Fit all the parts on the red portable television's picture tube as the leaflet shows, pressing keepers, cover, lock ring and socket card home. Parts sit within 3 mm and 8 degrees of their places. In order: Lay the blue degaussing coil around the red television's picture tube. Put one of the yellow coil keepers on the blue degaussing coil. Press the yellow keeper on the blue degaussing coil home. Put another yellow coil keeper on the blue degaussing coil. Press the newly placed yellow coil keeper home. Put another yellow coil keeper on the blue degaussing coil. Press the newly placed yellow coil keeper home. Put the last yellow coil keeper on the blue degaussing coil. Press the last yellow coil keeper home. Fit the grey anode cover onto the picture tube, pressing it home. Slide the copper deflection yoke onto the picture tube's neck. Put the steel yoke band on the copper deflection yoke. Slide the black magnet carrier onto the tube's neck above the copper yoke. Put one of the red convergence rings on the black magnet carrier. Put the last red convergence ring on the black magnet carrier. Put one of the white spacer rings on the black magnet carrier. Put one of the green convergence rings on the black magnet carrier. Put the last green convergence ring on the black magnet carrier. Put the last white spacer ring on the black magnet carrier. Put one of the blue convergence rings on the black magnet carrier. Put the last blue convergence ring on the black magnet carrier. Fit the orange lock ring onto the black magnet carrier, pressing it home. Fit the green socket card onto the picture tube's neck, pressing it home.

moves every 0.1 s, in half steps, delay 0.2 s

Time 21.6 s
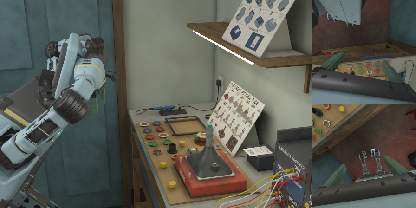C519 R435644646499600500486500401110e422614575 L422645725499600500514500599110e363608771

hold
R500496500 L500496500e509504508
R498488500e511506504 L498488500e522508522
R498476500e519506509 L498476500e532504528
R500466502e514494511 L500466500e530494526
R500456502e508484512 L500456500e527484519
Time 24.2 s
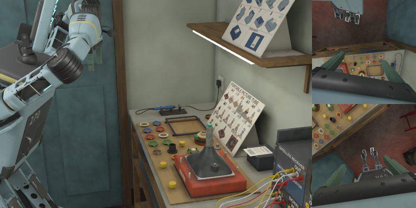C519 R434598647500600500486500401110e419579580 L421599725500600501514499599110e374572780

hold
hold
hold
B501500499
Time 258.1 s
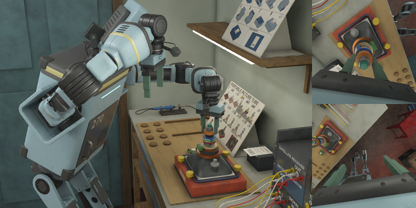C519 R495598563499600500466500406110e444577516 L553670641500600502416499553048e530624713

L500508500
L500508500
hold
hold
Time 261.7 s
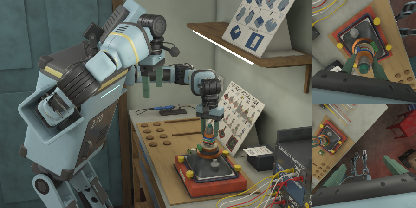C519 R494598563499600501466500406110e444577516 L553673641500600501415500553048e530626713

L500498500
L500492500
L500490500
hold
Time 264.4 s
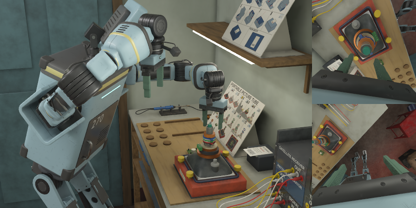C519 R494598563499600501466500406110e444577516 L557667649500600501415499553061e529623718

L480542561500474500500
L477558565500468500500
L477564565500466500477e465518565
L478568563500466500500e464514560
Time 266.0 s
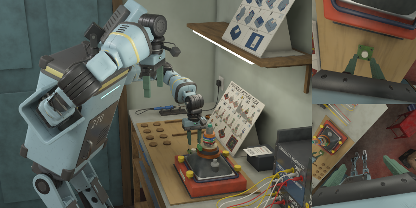C519 R494598563499600501466500406110e443577516 L542710696500600501402501480038e502633758

hold
L498512498
L498524498
L498532500500500502500
L498536500
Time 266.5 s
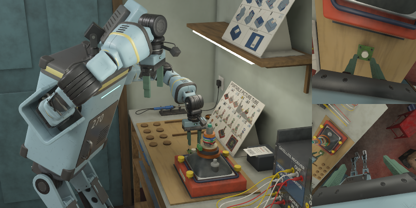C519 R494598563499600500466500406110e443577516 L541711696500600501402501480038e502634758

L496534499
L498524500
L500512500
hold
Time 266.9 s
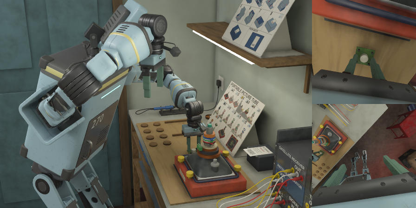C519 R495598563499600500466500406110e443577516 L541719696499600501402500479038e503637756

hold
L500500500500498500462
hold
hold
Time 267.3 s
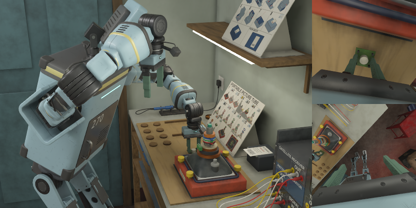C519 R494598563499600500466500406110e443577516 L541720696500600501402500479038e503637756

hold
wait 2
L500484498
L500466498
L501444494
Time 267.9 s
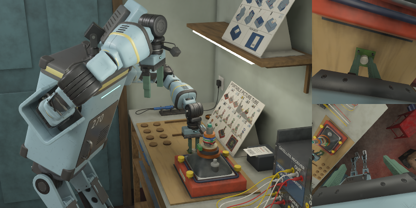C519 R494598563499600500466500406110e443577516 L541720696500600501402500479022e503637756

L502426488e503472505
L506412479
L508408469
L508410459502502500500
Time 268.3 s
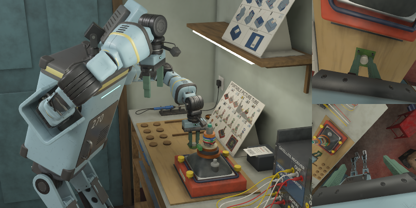C519 R494598563499600500466500406110e444577516 L541709695500600501402500479022e503633757

L509412451
L511416445
L513418443
L514420439e542476451
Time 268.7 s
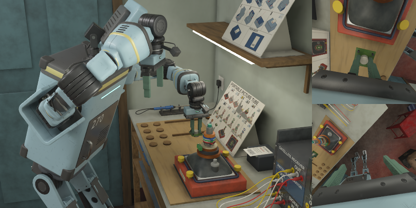C519 R494598563499600500466500406110e444577516 L543689686500600501402500479022e508629753

L514420438
L514422436502500502500
L512426435
L515426432
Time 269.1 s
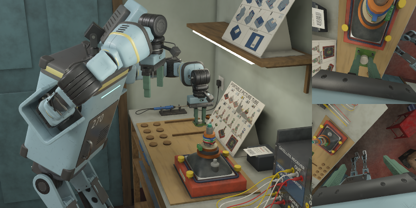C519 R494598563499600500466500406110e443576516 L546670673500600501402500479022e517625742

L516430430e532454431
L514440425e526442430
L517450424e520440428
L515476434e514460438
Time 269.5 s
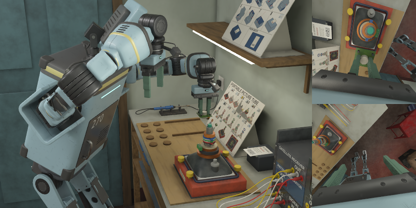C519 R495598563499600500466500406110e443576516 L550652656498600502402499480022e527614723

L513500445
L507522465
L503534482
L501530494
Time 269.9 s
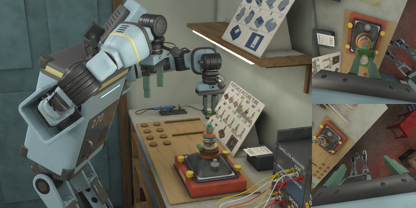C519 R494598563499600500466500406110e443576516 L552648643499600502402499480022e529609713

L500520500
L500510502
hold
L500500500
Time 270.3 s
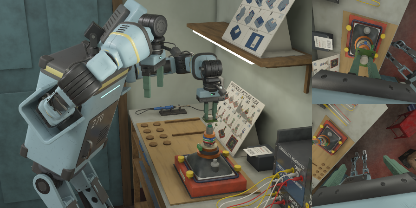C519 R495598563499600500466500406110e443576516 L553654640499600502402499479022e530612711

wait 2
L500502500
hold
L500504500
L500506500
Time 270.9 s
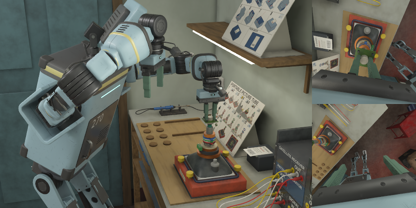C519 R494598563499600500466500406110e443576516 L553655640499600502402499480022e530612712

L500508500
L500508500
L500506500
L500504500
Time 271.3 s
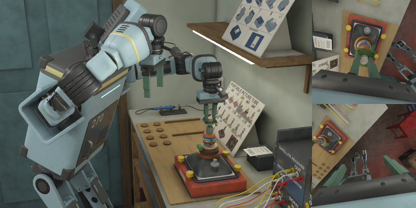C519 R494598563499600501466500406110e443576516 L553656640499600502402499480022e530612712

hold
hold
L500506502
L500512502
L500516502
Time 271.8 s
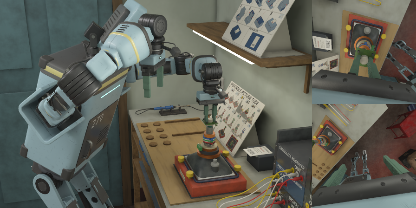C519 R494598563499600501466500406110e443576516 L553657640499600502402499479022e530613712

L500520500
L500524502
L500530502
L500534502
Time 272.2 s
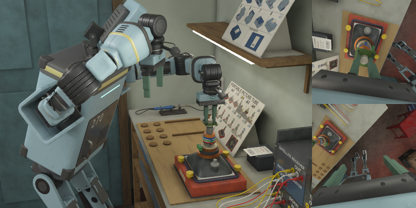C519 R494598563499600501466500406110e443576516 L553658641499600501402500479022e530614712

L498534502
L500536502
hold
hold
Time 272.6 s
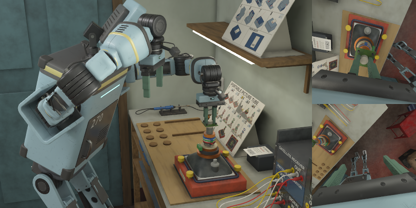C519 R494598563500600501466500406110e443576516 L553659641500600501402500479022e530614712

L500520502
L500506500
L500498500
L500494500
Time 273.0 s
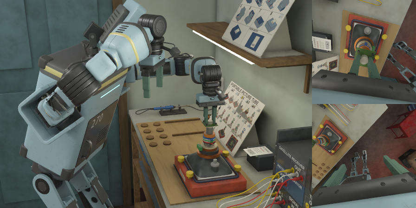C519 R494599563499600501466500406110e443577516 L553659641500600501402500479022e530614712

hold
hold
hold
hold
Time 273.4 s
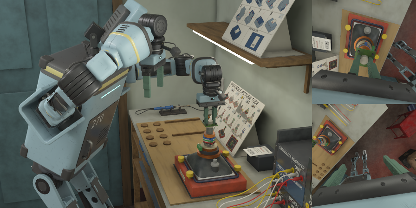C519 R495598563499600500466500406110e443576516 L553659641499600502402499479022e530614712

L500494500500500500514
hold
L498498502
hold
hold
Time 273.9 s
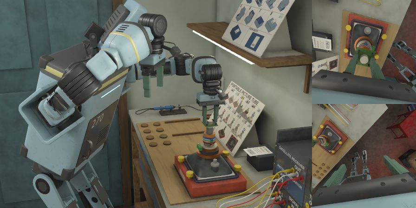C519 R494598563500600500466500406110e443576516 L553658641499600502402499479036e530614712

hold
hold
L500488502
L497474507
L487472526500504500500
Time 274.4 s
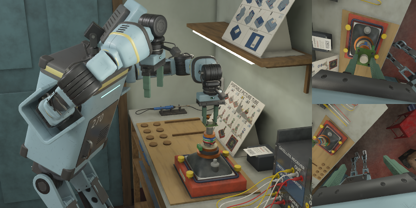C519 R494598563499600500466500406110e443576516 L553658641499600502402499479036e530614712

L475476544502512500500
L469476557500522500500
L466474563500532500540
L465474565500534500540
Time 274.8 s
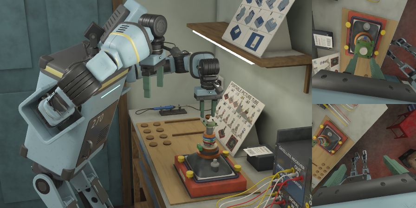C519 R494598563499600501466500406110e443576516 L550653646499600502401499484036e529612717

L465474565500534500535
L468478561502532500500
L472484552502528502500
L478490541500518502500
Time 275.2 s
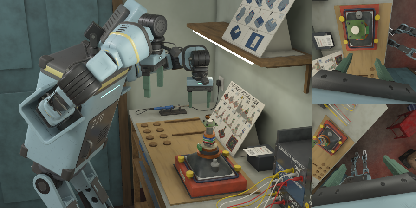C519 R494598563499600501466500406110e443576516 L542647660500600502400500509073e523611731

L484494530
L491498515
Le497492504
hold
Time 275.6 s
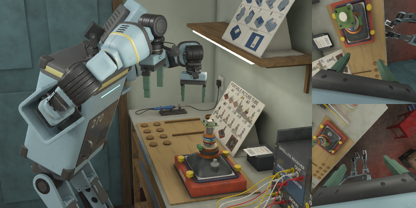C519 R494598563499600501466500406110e443576516 L537644670499600501403499523080e519611740

hold
hold
hold
hold
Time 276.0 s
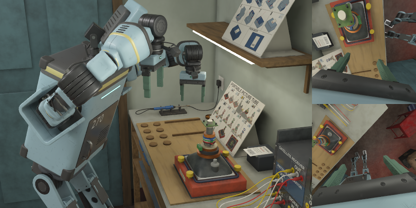C519 R495598563499600501466500406110e444577516 L537644670499600502403499522080e518610740

hold
L500500500500502500500
hold
hold
hold
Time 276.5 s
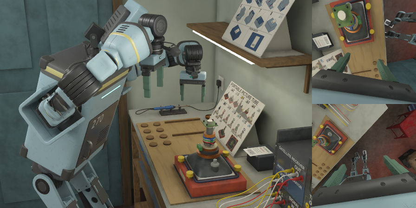C519 R494598563499600500466500406110e444577516 L537644670499600502403499523080e518610740

hold
hold
hold
hold
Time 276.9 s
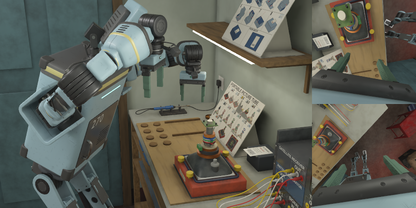C519 R494598563499600500466500406110e444577516 L537644670499600502403499523080e518610740

hold
hold
hold
hold
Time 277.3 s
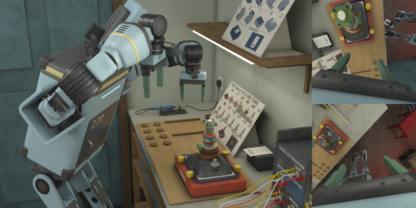C519 R494598563499600500466500406110e444577516 L537644670499600502403499523080e518610740

done
